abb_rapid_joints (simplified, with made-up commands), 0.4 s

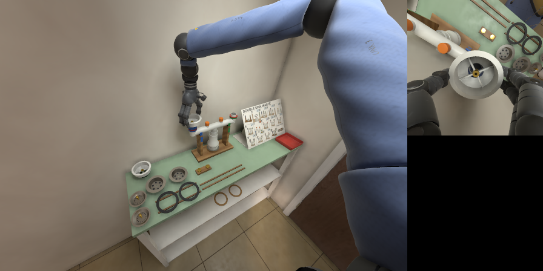R joints 121 19 -117 94 -72 27 23, 808 -39 316, 1 1 -100, -76 65 0, 96, tips 0 -61 176, 15 57 178, -15 58 178. Torso joints 731. Base. Head -8 38. Camera 143 -15 719, 78 -10 -62, -13 -99 0
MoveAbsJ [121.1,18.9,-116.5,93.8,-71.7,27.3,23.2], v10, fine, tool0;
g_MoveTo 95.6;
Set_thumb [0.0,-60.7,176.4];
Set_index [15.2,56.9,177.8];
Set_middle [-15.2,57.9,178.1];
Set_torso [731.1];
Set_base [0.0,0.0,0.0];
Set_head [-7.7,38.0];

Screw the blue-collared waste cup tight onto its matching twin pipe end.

MoveAbsJ [117.9,20.0,-111.3,93.2,-77.2,24.5,67.1], v60, fine, tool0;
g_MoveTo 80.7;
Set_thumb [0.0,-50.7,176.5];
Set_index [15.2,47.3,177.8];
Set_middle [-15.2,48.1,178.1];
Set_head [-7.5,38.0];
